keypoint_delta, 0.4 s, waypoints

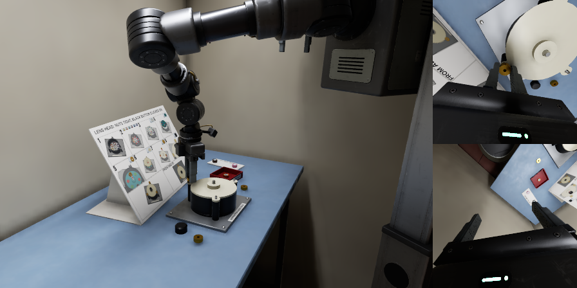R 290 -9 1198, 0 100 0, -88 0 -48, 110. L -72 386 904, 0 100 0, 44 0 -90, 24. Base. Camera 479, 1 29 96, 100 -2 0

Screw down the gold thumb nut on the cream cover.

R500500500 L501500500505500490494500508 B500500500
